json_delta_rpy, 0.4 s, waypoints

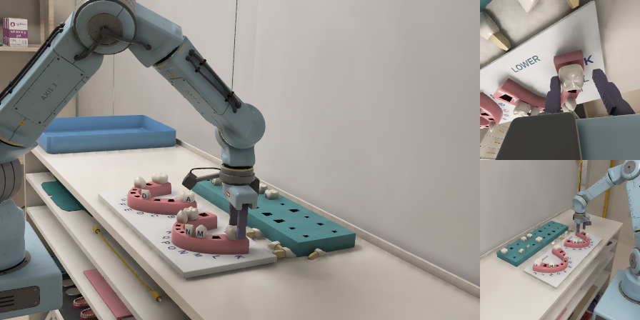R 495 -211 65, 0 0 -100, -24 -97 0, 46. Base. Camera -87 -1200 471, 50 84 -23, 87 -50 6

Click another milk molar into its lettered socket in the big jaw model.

{"arm": {"position": {"x": 14.5, "y": 24.2, "z": 18.9}, "rotation": {"roll": -0.1, "pitch": -0.1, "yaw": 10.9}}, "base": {"forward": 0.0, "left": -0.1, "turn_left": 0.0}}
